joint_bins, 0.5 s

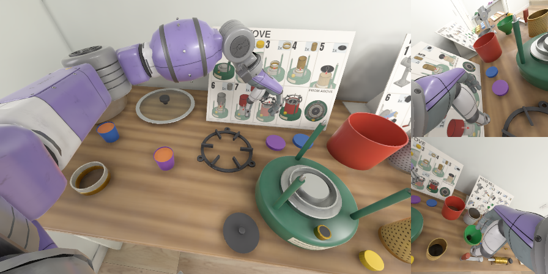R joints 137 80 -71 113 -90 90 -152, 454 -339 1153, 0 0 -100, 100 10 0, 40, tips 15 19 125, 24 74 125, 7 74 125, -10 40 66. L joints 107 45 -73 95 82 -62 0, 579 111 953, -1 0 -100, -67 74 1, 62, tips 14 -9 124, 21 -85 125, 4 -86 126, -10 -43 56. Torso joints 391. Base. Head 33 48. Camera 165 43 1269, 56 36 -74, 54 -84 0

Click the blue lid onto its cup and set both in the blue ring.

128 128 128 128 128 128 128 105 128 128 128 128 128 128 128 128 128 128 128 128 129 56 123 57 136 132 83 164 128 128 128 128 128 128 128 128 128 128 128 128 128 128 128 128 128 128
